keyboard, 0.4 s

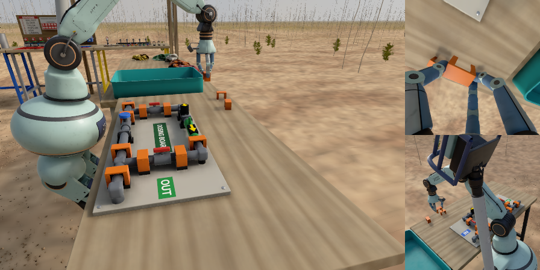R 15 225 1161, 0 100 1, -15 -1 99, 29, tips 0 -56 146, 5 4 146, -5 4 147. Base. Camera 1197, 0 43 90, 100 1 0

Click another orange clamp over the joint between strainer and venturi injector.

> a14 r9 s89 e23 z18
